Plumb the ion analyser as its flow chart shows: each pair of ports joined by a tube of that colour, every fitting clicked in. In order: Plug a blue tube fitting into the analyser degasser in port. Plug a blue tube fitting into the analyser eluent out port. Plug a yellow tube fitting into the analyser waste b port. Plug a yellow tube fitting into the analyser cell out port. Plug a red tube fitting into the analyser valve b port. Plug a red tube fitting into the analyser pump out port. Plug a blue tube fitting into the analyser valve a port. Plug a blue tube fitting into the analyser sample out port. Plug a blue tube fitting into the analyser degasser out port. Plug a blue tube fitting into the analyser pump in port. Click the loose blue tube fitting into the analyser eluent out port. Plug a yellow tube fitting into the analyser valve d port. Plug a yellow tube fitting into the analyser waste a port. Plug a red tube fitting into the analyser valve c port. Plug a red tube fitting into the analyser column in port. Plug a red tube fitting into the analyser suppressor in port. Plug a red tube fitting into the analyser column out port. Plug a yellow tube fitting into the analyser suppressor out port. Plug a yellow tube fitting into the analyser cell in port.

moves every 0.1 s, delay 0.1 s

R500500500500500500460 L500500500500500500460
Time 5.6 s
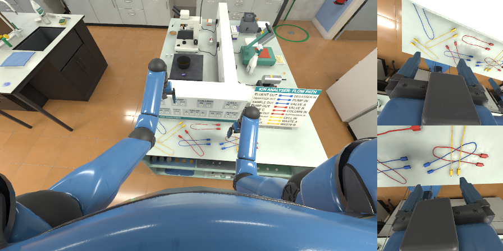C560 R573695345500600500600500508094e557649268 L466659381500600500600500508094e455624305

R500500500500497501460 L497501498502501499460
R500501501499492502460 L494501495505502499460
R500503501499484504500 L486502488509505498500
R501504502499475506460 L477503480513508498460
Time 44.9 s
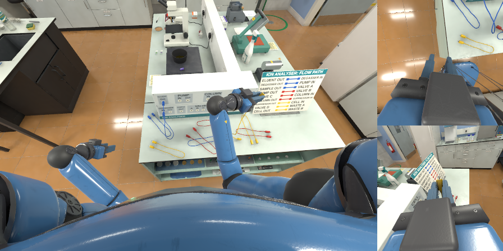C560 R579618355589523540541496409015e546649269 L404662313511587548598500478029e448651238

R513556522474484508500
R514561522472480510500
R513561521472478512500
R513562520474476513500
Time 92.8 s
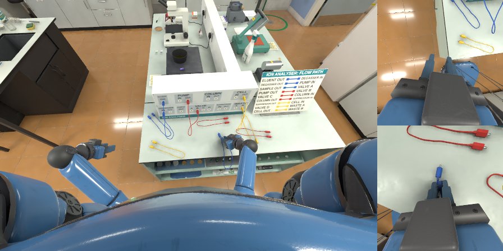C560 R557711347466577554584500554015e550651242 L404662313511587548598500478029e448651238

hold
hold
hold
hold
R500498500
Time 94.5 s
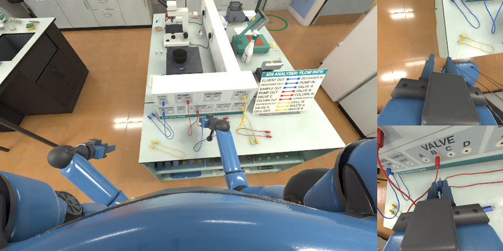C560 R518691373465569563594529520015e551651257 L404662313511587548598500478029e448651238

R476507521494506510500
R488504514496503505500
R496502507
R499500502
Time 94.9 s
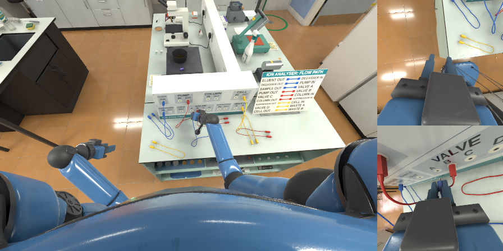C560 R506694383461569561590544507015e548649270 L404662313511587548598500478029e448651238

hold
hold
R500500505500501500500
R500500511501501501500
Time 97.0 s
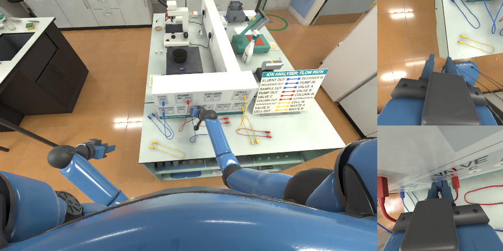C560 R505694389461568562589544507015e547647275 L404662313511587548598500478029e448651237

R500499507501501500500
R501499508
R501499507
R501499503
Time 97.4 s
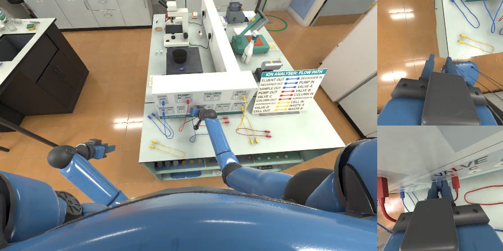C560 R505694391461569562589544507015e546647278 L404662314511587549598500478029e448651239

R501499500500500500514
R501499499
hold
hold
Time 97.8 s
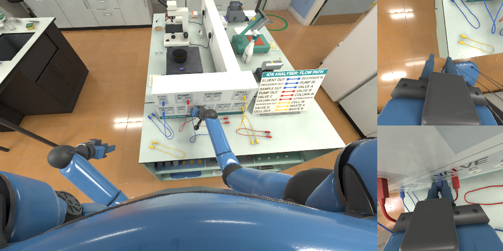C560 R505694389461569561589544507024e546647275 L404662313511587548598500478029e448651237

R500498498
R500492491
R503486483499501499500
R514484476493507497500
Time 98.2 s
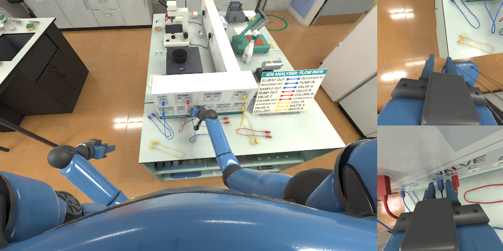C560 R506693388461569562589544507029e547648274 L404662313511587548598500478029e448651238

R526485473486515495500
R534489474481524494500
R539494476480530493500
R539496479481533493500
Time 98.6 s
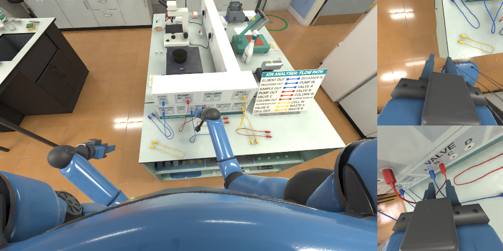C560 R515687377478581554591537480029e548649269 L404662314511587548598500478029e448651238

R537498481483534493500
R536499481486535493500
R535499481489536492500
R534500482491537490500
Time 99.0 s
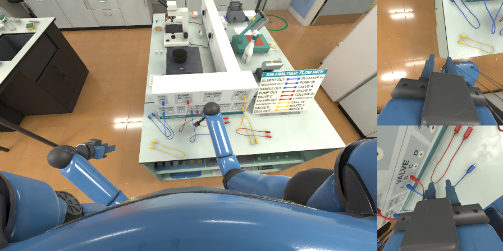C560 R532685368510593535570518431029e546648272 L404662313511587548598500478029e448651238

R532502483493536489500
R528505484496532489500
R524507487498527490500
R517509490498519492500
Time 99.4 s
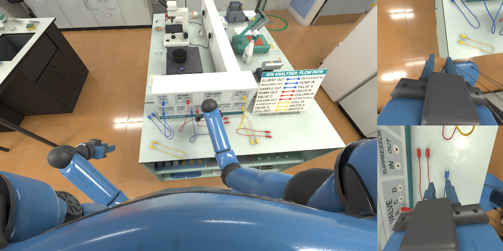C560 R547687360539591511522502402029e545646278 L404662313511587548598500478029e448651238

R510508494499512494500
R504504497500506497500
R501501499
hold
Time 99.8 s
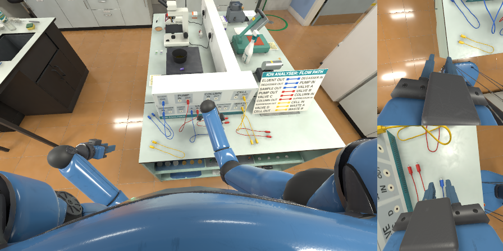C560 R551690357547588503506500400029e544646279 L404662313511587548598500478029e448651238

hold
R500508500
R500518500
R499531501499501500500
R498540501
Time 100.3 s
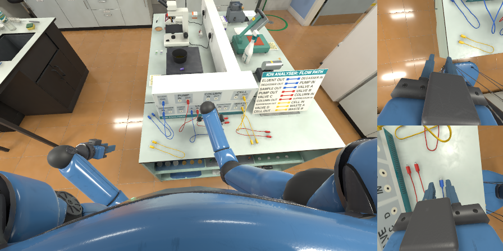C560 R551695358547588503506500400029e544646279 L404662313511587548598500478029e448651238

R499536501500501500500
R500527500
R500521500
R499518500
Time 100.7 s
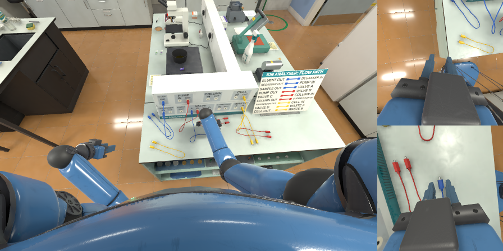C560 R550709358547588501505499400029e544645281 L404662313511587548598500478029e448651238

R499511500
R500505500
hold
hold
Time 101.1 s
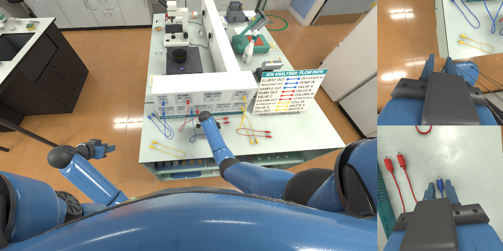C560 R550714358547588502505500400029e544645282 L404662313511587548598500478029e448651238

R500500499500500500472
hold
hold
hold
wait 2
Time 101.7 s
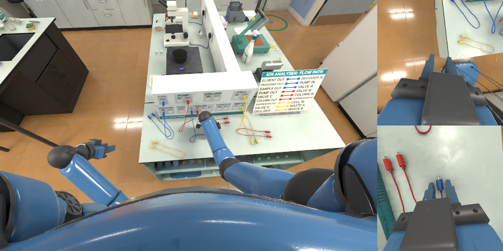C560 R550714358547588502505500400029e544645282 L404662313511587548598500478029e448651238

hold
hold
R500497500
R500484500
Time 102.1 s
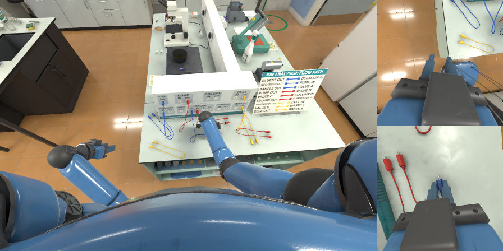C560 R550714358547588502505500400015e544645282 L404662313511587548598500478029e448651238

R500473500
R500480500
hold
R500499500
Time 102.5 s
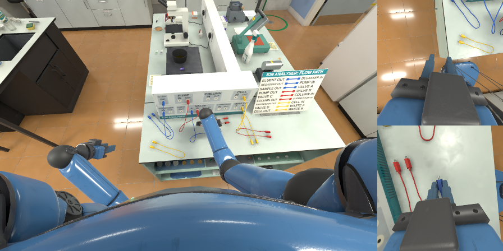C560 R550706358547588502505500400015e544645280 L404662313511587548598500478029e448651238

hold
hold
hold
R494496501501495500500
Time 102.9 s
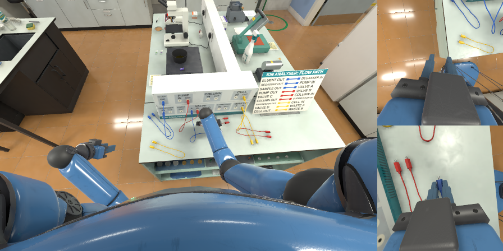C560 R550706358547588502505499400015e544645280 L404662313511587548598500478029e448651238

R485492502502488499500
R472485503503479497500
R461479504503471495500
R455476505503467493500
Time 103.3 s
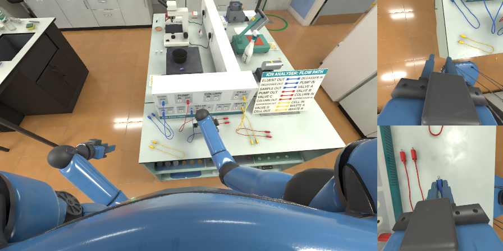C560 R541701359547587516529502404015e542647274 L404662313511587548598500478029e448651238

R453476505502465492500
R452476505501465490500
R452476505501466488500
R451477506500466486500
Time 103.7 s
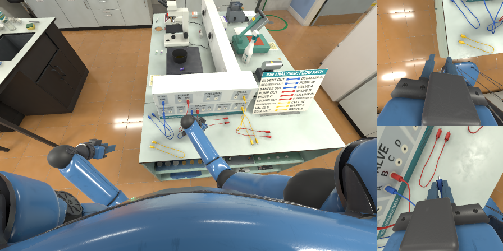C560 R523692361544580540569498427015e540648270 L404662313511587548598500478029e448651238

R450479508499466486500
R448483512497466486500
R449490517495467486500
R458505527491471488500
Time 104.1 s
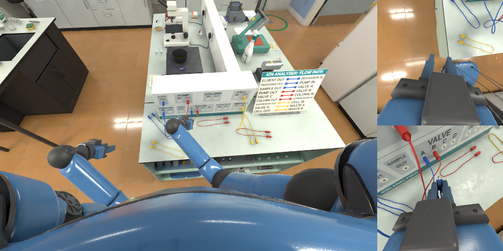C560 R500683365534573559593479471015e533647271 L404662313511587548598500478029e448651238

R471520536487478489500
R488527533486489491500
R501527524488499493500
R505519514493503495500
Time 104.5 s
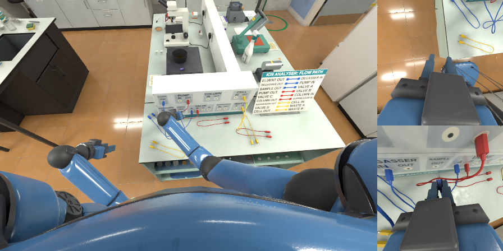C560 R487689378528577557592461507015e523639284 L404662313511587548598500478029e448651238

R502508506497503497500
hold
hold
hold
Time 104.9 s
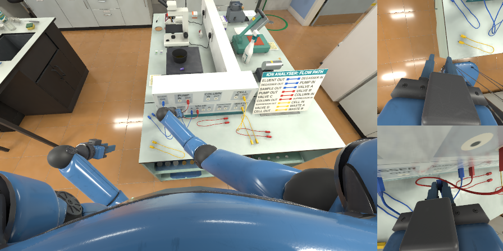C560 R488695382535579550590456507015e518633291 L404662313511587548598500478029e448651238

hold
hold
hold
R499500505499500499500
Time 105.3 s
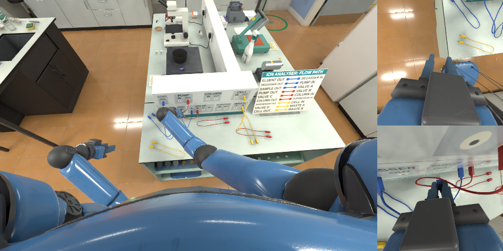C560 R488695382534579550590457507015e518633291 L404662313511587548598500478029e448651238

R499501510
R499500513500500500500
R499501513502499500500
R499501514504498500500
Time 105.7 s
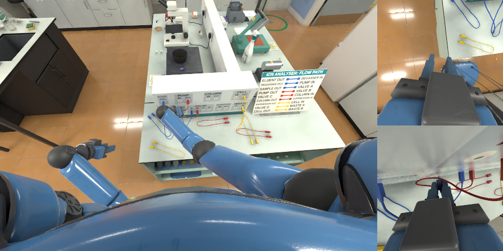C560 R488695386535579550589456507015e515629296 L404662313511587548598500478029e448651238

R499501517505497501500
R499500516502498501500
R499499511499500501500
R499499505499501501500
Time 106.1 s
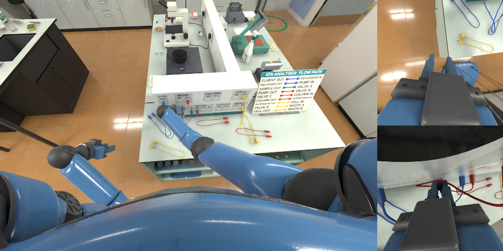C560 R487695389535578552589455508015e514627300 L404662314511587549598500478029e448651240

R500499499499501500500
R500499498
hold
hold
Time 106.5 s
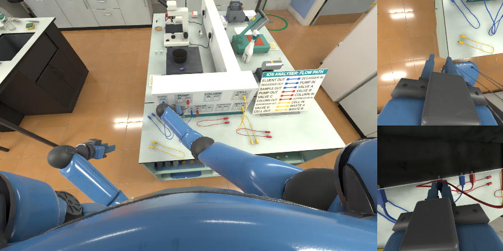C560 R488695386536580549589456507015e515627297 L404662313511587548598500478029e448651237

hold
hold
R500499499500501500514
hold
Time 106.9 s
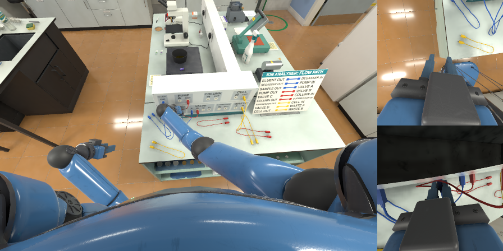C560 R488695387535580549589456507015e515627297 L404662313511587548598500478029e448651238

R500499498500500500500
hold
hold
hold
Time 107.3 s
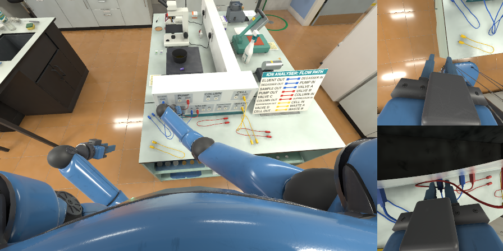C560 R487695387535580549589456507028e515628297 L404662313511587548598500478029e448651238

R500497496 L501501504500499500500
R501490488 L504504511500497500500
R500482480500499501500 L508509523500495500500
R497475477501496503500 L512515536500491500500
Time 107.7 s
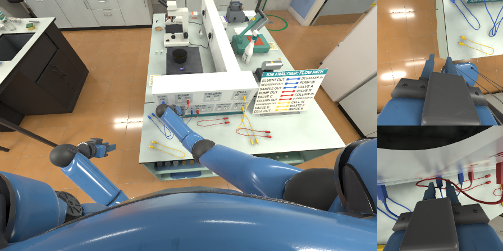C560 R488693384535580549589456507029e516630294 L405663316510587549598500480029e448651238

R497470474502494505500 L514517544500489500500
R500466471502491506500 L515518547500488501500
R509467469500490506500 L515519548501487501500
R526473470498490505500 L516520550502487500500
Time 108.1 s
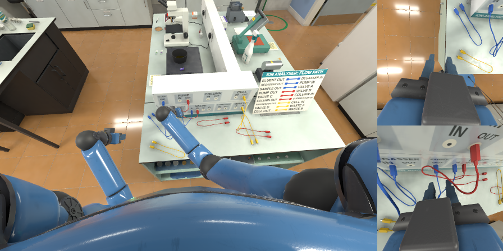C560 R486680373524581554591462515028e525641281 L410671334502587549600500496029e445651241

R541481472497491505500 L517520551503487500500
R550488474496492505500 L517520552503486501500
R554491475496493504500 L516521552504485501500
R555493476496494504500 L516522551504486501500
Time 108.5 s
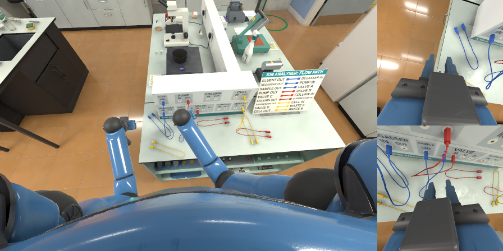C560 R502671360510584553591471529029e540648268 L417680356491586550599501516029e442651252

R556494477495495505500 L516524550504486501500
R556495478495496505500 L515526549505486501500
R556495478496497505500 L514528545505488501500
R556495478496499505500 L512529537504491501500
